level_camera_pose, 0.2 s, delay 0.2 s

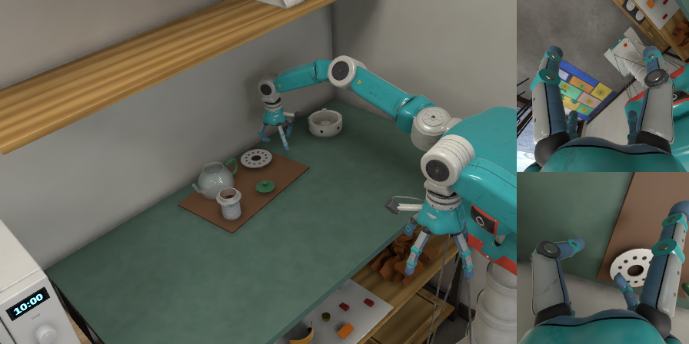R -54 1037 1618, 0 100 1, -94 1 -35, 61, tips 0 -42 122, 95 0 110, 0 33 114, -96 0 109. L 256 765 740, 0 100 0, -55 0 84, 126, tips 0 73 123, 73 0 123, 0 -73 123, -73 0 123. Base. Camera 1109, -7 59 81, 99 12 0
R486759654500600501406501465061t500500500i500500500m500500500r500500500 L564691435500600500445500584126t500500500i500500500m500500500r500500500 B500500500

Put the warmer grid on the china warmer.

R476763646501600501404501473040t500513494i499500501m500488493r502500501
